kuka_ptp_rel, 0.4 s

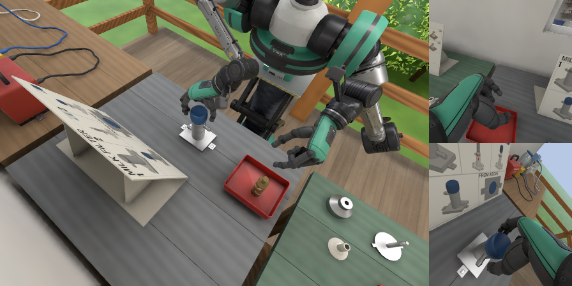R joints 130 14 -120 99 100 -98 146, 475 -82 980, -1 1 -100, 27 -96 -1, 71, tips 15 4 124, 24 89 126, 6 90 125, -10 39 63, -22 40 56. L joints 35 48 -8 134 44 -86 87, 509 186 1065, 36 -60 -72, -86 -51 0, 25, tips 15 -19 124, 15 -74 125, 6 -44 74, -10 -40 66, -22 -39 60. Torso joints 228. Base. Camera 825 174 1480, -49 -26 -83, -58 81 9

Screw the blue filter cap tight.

R: PTP_REL {A1 4.01, A2 14.01, A3 -1.22, A4 18.10, A5 -19.51, A6 19.17, A7 -31.17}
R: GRIP(70.8)
R: SET_ring({ring_x 0.0, ring_y 0.9, ring_z 1.7})
L: PTP_REL {A1 -0.39, A2 0.03, A3 0.06, A4 0.02, A5 -0.11, A6 0.24, A7 -0.04}
L: GRIP(24.8)
SET_torso({t1 1.2})
